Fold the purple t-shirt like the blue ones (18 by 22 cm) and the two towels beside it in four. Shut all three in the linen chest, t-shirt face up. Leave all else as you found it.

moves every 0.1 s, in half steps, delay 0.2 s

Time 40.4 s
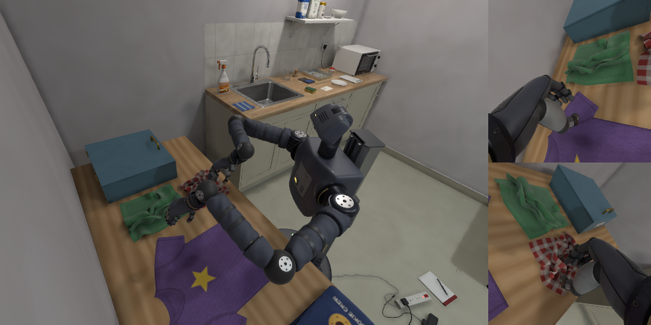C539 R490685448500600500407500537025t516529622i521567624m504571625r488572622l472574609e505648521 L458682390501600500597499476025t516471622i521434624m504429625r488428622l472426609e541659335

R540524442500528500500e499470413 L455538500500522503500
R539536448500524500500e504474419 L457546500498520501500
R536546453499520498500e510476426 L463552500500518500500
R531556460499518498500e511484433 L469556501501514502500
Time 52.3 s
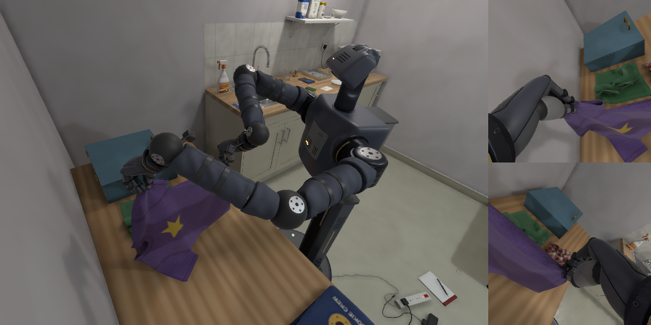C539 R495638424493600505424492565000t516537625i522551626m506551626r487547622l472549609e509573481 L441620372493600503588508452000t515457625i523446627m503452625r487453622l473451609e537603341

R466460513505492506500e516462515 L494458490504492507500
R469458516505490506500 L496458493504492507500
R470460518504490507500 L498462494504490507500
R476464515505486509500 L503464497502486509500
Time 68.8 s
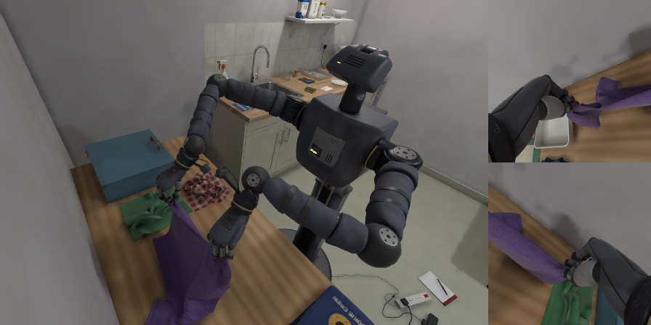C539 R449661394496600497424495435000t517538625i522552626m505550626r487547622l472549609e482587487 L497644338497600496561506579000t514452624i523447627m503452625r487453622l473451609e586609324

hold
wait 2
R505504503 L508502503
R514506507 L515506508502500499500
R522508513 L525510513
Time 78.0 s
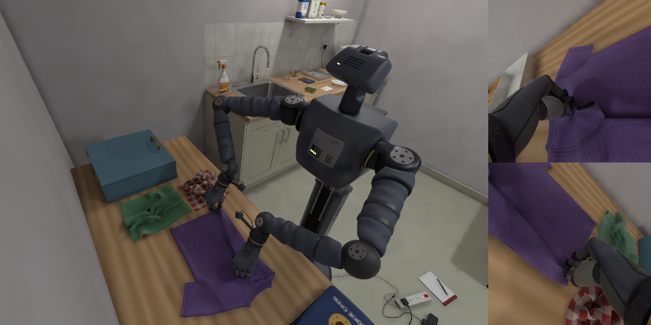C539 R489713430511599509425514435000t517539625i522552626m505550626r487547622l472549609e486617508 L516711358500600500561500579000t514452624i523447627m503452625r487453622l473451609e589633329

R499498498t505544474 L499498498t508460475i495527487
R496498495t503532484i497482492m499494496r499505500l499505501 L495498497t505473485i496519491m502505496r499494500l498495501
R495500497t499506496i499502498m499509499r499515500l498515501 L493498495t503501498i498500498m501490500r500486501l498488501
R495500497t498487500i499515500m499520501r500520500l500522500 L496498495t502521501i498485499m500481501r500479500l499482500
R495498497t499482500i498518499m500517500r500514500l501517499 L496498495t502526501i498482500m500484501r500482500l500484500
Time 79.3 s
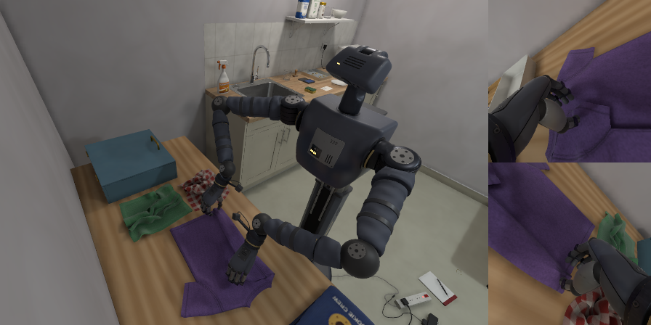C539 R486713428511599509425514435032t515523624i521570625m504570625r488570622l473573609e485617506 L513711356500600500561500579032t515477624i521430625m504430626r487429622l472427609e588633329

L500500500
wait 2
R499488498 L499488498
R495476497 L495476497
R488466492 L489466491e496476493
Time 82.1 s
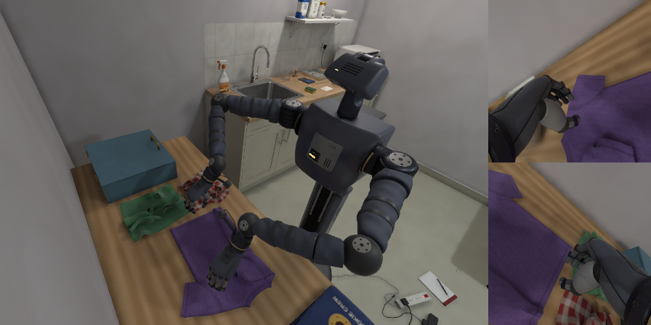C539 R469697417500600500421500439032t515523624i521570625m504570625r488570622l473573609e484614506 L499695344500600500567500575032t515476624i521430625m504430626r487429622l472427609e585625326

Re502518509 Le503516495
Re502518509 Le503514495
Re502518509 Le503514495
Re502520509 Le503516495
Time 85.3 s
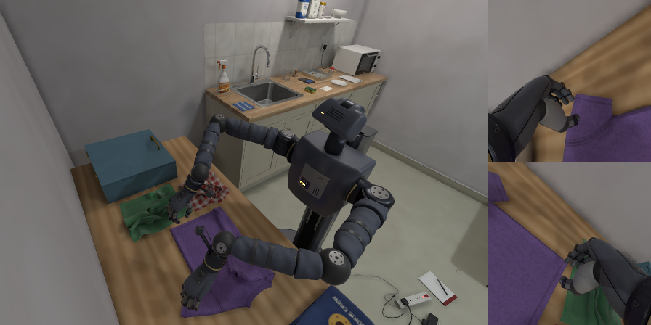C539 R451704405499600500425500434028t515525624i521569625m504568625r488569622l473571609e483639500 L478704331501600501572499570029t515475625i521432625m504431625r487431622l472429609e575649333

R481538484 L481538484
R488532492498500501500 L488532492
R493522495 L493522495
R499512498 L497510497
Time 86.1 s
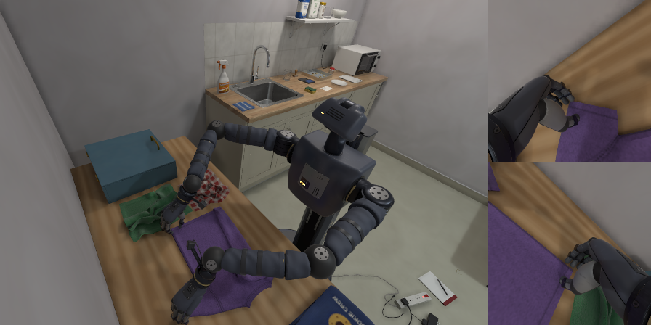C539 R446714401500600500426499433028t515525624i521569625m504568625r488569622l473571609e481643494 L472714327500600500572500569029t515475625i521432625m504431625r487431622l472429609e571655338

R500506500 L503506500
R501512502 L504512502
R501516502 L504516502
R501514502 L504516502
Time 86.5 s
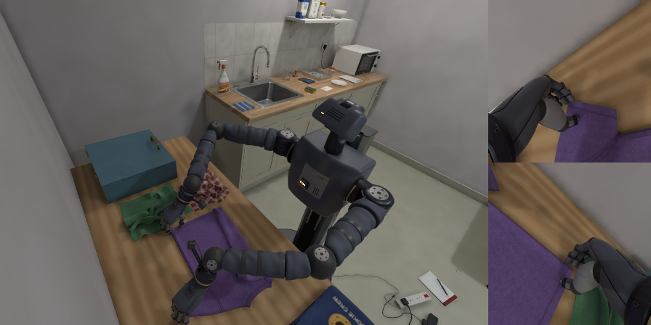C539 R446715401500600500426499433028t515525624i521569625m504568625r488569622l473571609e481644494 L473715327500600500572500569029t515475625i521432625m504431625r487431622l472429609e571655338

R503508500
hold
R500504500
hold
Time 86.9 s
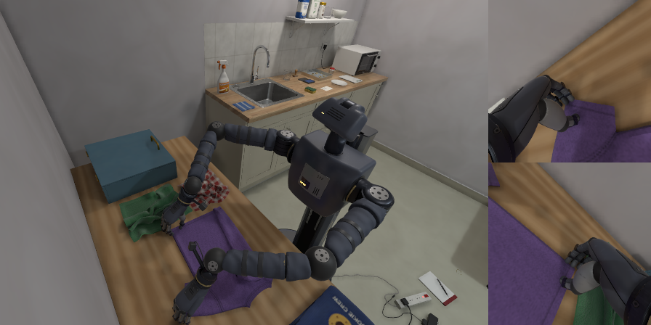C539 R447717402499600499426499433027t515526624i521569625m504568625r488569622l473571609e481645494 L473717327500600500572500569028t515474625i521432625m504431625r487431622l472429609e571656338

Rt500503500i500498500m500497500r500495500l500496500 Lt500495500i500503500m500504500r500504500l501504500
Rt500504500i500497500m500496500r500494500l500495500 Li500504500m500505500r500505500l501505500
Rt500504500m500496500r500494500 Lt500494500i500504500r500505500l500505500
Rt500504500i500497500m500496500r500494500l500495500 Lt500495500i500504500m500505500r500505500l500504500
Rt500504500i500497500m500496500r500494500l500496500 Lt500495500i500504500m500505500r500505500l500504500
Rt500504500i500497500m500496500r500494500l500496500 Lt500495500i500504500r500505500l500505500
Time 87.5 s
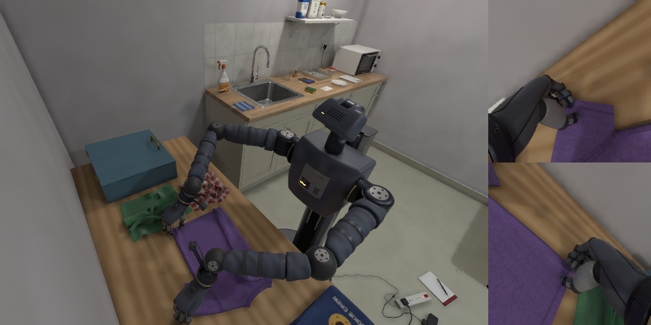C539 R447717402500600500426499433022t515529624i521566625m504565625r488563622l472566609e481645494 L473717327500600500572500569020t515470625i521435625m504436625r487436622l473434609e571657338

Rt500504500i500497500m500496500r500494499l500496500 Lt500494499i500504500m500505500r500505500l500504500
Rt500504500i500497500m500496500r500494499l500496500 Lt500494499i500504500m500505500r500505500l500504500
Rt500505500i500497500m500496500r500494500l500496500 Lt500494500i500504500m500505500r500505500l500505500
Rt500505500i500497500m500496500l500496500 Li500505500m500505500r500505500
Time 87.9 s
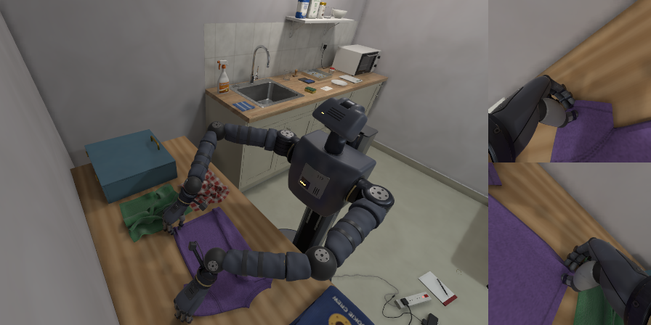C539 R447717402500600500426499433013t515533624i521562625m504560625r488555622l472561609e481645494 L473717327500600500572500569009t515465624i521441625m504442625r487443622l472440609e571657338

Rt500505500i500496500m500495500r500495500l500496500 Lt500496500i500505500m500504500r500505500l500505500
Rt500505500m500495500r500496500l500495500 Lt500493500i500505500m500505500r500506500l500505500
Rt500505500i500496500m500495500l500495500 Li500505500m500505500r500505500l500505500
Rt500506500i500496500m500495500l500495500 Lt500493499i500506499m500505500l500505500
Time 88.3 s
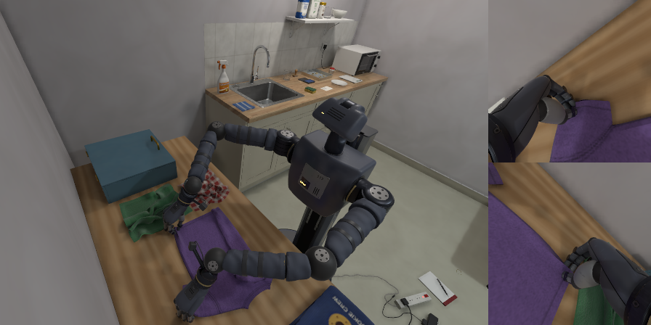C539 R447716402500600499426499433004t515538625i521558625m504555625r487549622l472556609e481645494 L473717327500600500572500569000t515461625i521446626m504448625r487449622l472445609e571657338

Rt500507499i500496500m500494499l501496500 Lt500498498i500507498m500505499
Rt500503499i500495500m500493499 Lt502477492i499512495m500507496
Ri500494500m500498499 Lt504461482i498519491m501511494l501501500
Ri500493499 Lt507450472i497523488m501514492
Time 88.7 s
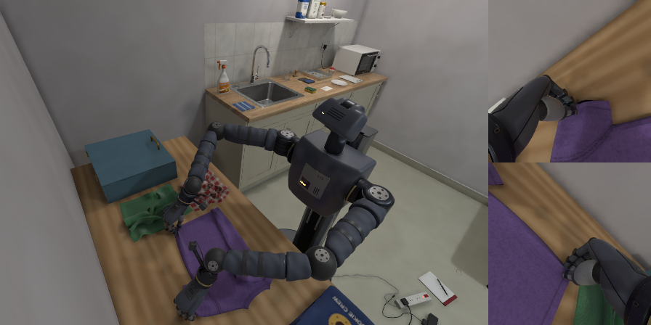C539 R447716401499600499426499433000t514539626i521556626m504552627r488547622l472550609e481645494 L473716327500600500572500569000t515461626i521449626m504450626r487453622l472450609e571656338

Ri500492498 Lt507452472
Rt502520493i499490496m501492497
Rt504536483i498482491m501488494
Rt507547472i497476487m501484492
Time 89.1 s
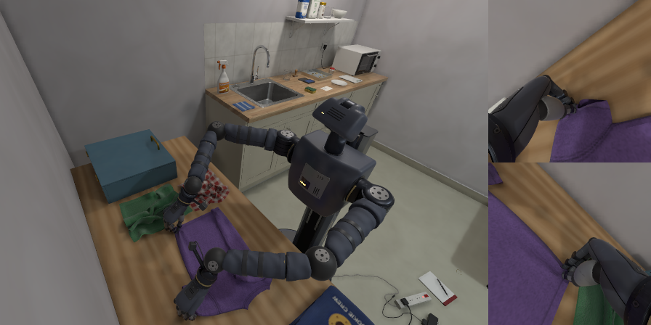C539 R447716401499600499426499433000t515537626i522552626m504552626r488547622l473549609e481645494 L473716327500600500572500569000t515456625i521451625m505449626r487453622l473451609e571656338

Rm501485491
hold
hold
R500500500500500500500 L501498502498500501500
R501496502498498501500 L504488502
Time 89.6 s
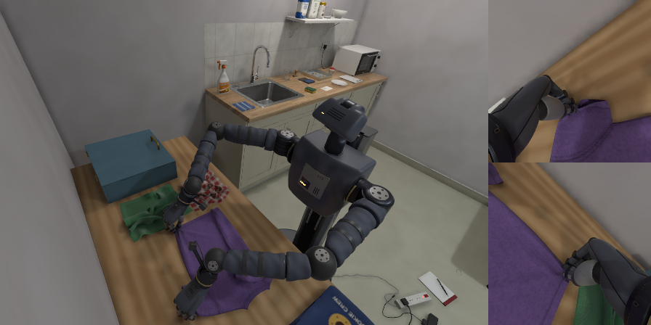C539 R447716402499600499426499433000t514540625i521553626m504551626r488547622l473549609e481645494 L473716327500600500572500569000t514456625i521451625m505449626r487453622l473451609e571656338

R503488503497498503500m502485492e502488509 L505474503497500503500
R505480503495498504500e501488510 L508462506497500505500e516476481
R505476503497498505500 L511458506497500505500
R504478502497498505500t508544473i497473486m503485492 L511460506495500504500
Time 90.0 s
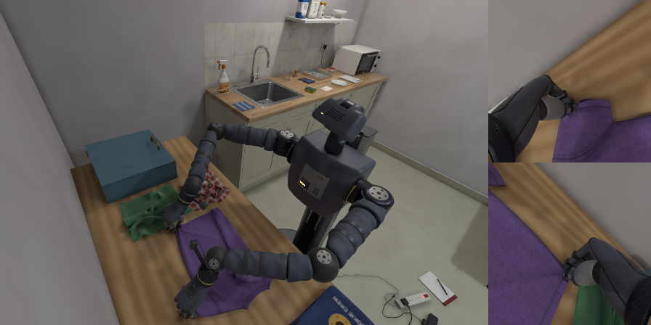C539 R447715402498600498427498432000t514541625i521553626m503551626r488547622l473549609e482644495 L474714328499600499572502569000t514456625i521451625m505449627r487453622l473451609e573655336

R501482502495498504500 L507466505495500504500
R503486503495498504500 L505470503497500503500
R504488502497498503500 L505476503
R503490500i496474487m501484491 L505482503498500501500
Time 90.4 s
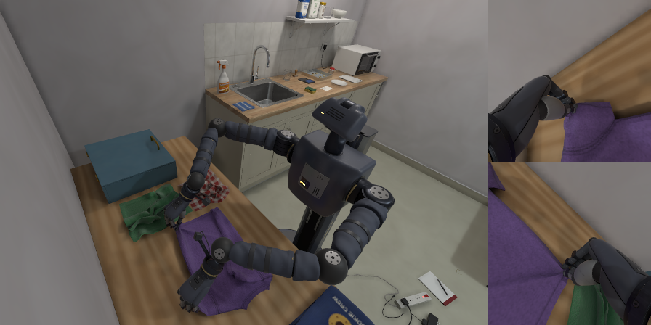C539 R448711402495600495428493431000t514542624i522553626m504551627r488547622l473549609e482642498 L476705329495600495572507569000t514456625i521451625m505449627r487453622l473451609e576650332

hold
hold
hold
L498500501
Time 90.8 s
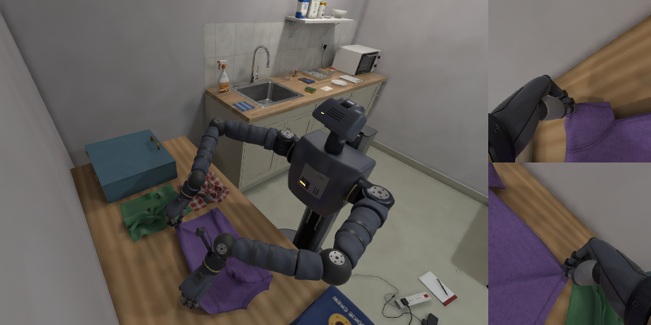C539 R448709402494600494428491431000t514542624i522552626m503551627r488547622l473549609e483642499 L477701329494600494572509569000t514456625i521451625m505449627r487453622l473451609e577648331

hold
hold
hold
hold
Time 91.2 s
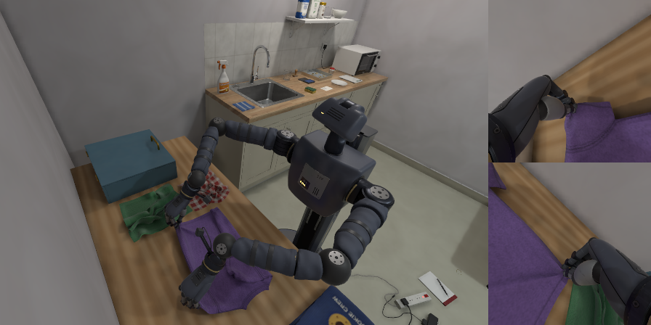C539 R448709402494600494428491431000t514542624i522552626m503551627r488547622l473549609e483642499 L477701329494600494572508569000t514456625i521451625m505449627r487453622l473451609e577648331

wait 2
R501498502498498501500 L505492503498502501500
R503496503497498503500 L512484508497502503500
R507494505495498504500 L519476513495500507500
R507492505495496504500 L526472517495500507500
R508492506497496505500 L529472518494502505500e520480483
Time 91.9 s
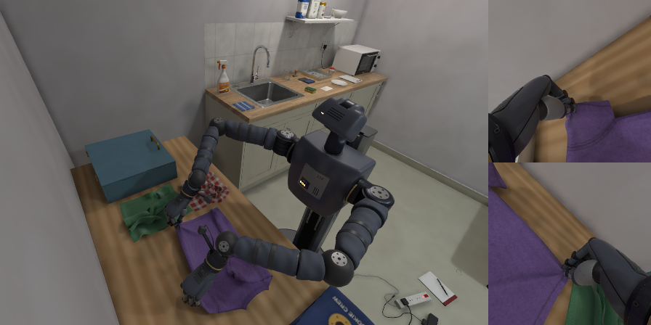C539 R449708403492599492429489430000t514542624i522552626m503551627r488547622l473549609e483642501 L479698331491599492572512568000t514456625i521451625m505449627r487453622l473451609e579647329

R508492506495496507500 L530472519492502507500e524478482
R510494505494496505500 L532478522492502507500e522486483
R511496506495496504500 L534482524492502507500e519492486
R509498508494494505500 L534486524494500508500e518494487
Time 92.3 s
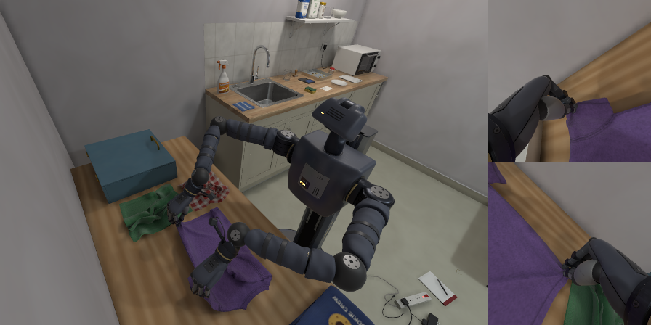C539 R450707404489599488432484428000t514542624i522552626m503551627r488547622l473549609e484643504 L484693335486598488572518567000t514456625i521451625m505449627r487453622l473451609e583644326

R509498508492494507500 L534488524494500508500e521490487
R511496509492494507500 L535490525494500508500e519492489
R511496509492494507500 L535490525492500507500
R511496506492494507500 L537492524492500507500
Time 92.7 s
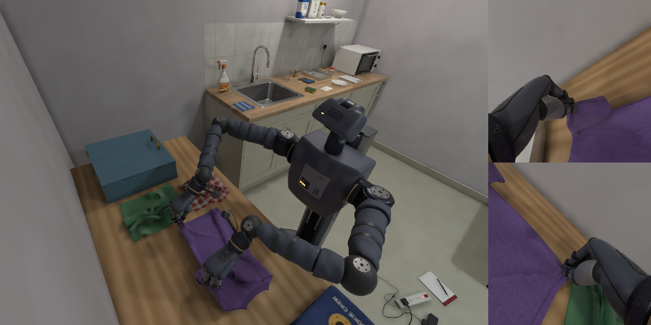C539 R452706405485597483436478427000t514542624i522552626m503551627r488547622l473549609e485644508 L492690340480596483571527565000t514456625i521451625m505449627r487453622l473451609e588642323

R512502508492496507500 L538498525492500507500
R511502509491496505500 L537502524494500505500
R509502508493494504500 L535508525494500505500
R509504508494494505500 L534512527495500507500
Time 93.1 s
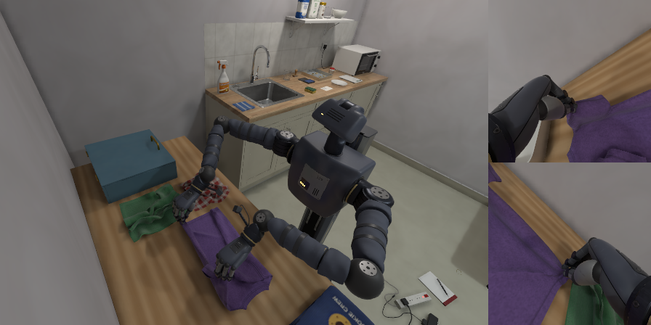C539 R455706407481595476440469426000t514542624i522552626m503551627r488547622l473549609e488647515 L501688346474594477569535563000t514456625i521451625m505449627r487453622l473451609e592642320

R509504508492494507500 L534516524495502507500e506508495
R511504506492494507500 L531520521495502504500e505506496
R511506506494496505500 L531524521495502504500e500512500
R509508508493496504500 L531528521494500505500
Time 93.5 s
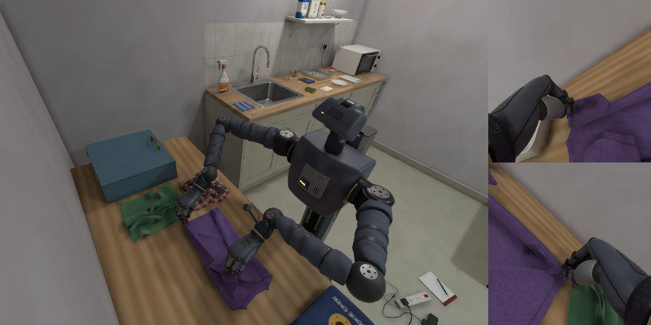C539 R456706408478593471445463425000t514542624i522552626m503551627r488547622l473549609e489648517 L507691351470592474568540561000t514456625i521451625m505449627r487453622l473451609e593644320

R508506506491494505500 L527524519494500505500
R514508504493494504500e516538521 L525530520495500504500
R511508506493496504500e522558526 L526532517497500503500
R508510509494496505500e525562523 L524534516497500503500
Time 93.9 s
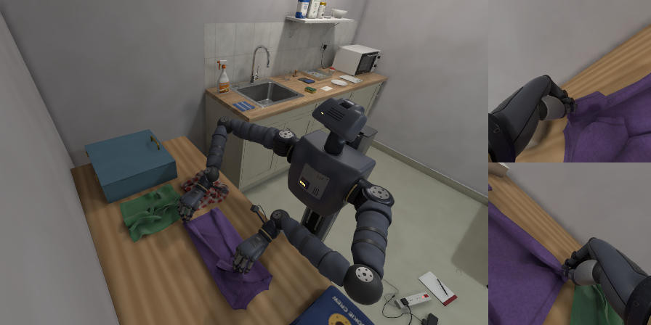C539 R458708409476590464449457425000t514542624i522552626m503551627r488547622l473549609e491651521 L513697355466589470566545559000t514456625i521451625m505448627r487453622l473451609e593648320

R507508508494496505500e527558522 L520536514497500503500
R505508506494498502500e524550516 L516534512497500503500
R504508505494498502500e520538511 L513528509497500503500
R503506503495498504500e515528508 L509522508
